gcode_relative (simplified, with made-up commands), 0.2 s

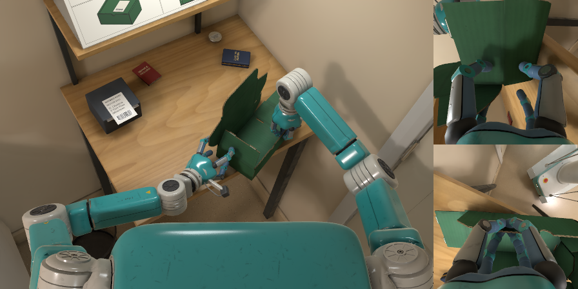R 530 -191 914, -4 -7 -100, -19 98 -6, 2, tips 0 -7 123, 6 0 123, 0 9 122, -7 0 122. L 461 -2 928, 75 -59 -31, -61 -43 -67, 63, tips 0 38 123, 38 0 123, 0 -39 123, -38 0 123. Base. Camera -149 93 2031, 50 -7 -87, -3 -100 6

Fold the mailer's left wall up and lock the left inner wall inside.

T1 G91 G1 X0.0 Y0.0 Z0.0 A0.0 B0.0 C0.0 S0.0
T2 G91 G1 X-0.5 Y-0.2 Z0.6 A0.0 B0.0 C0.0 S62.5
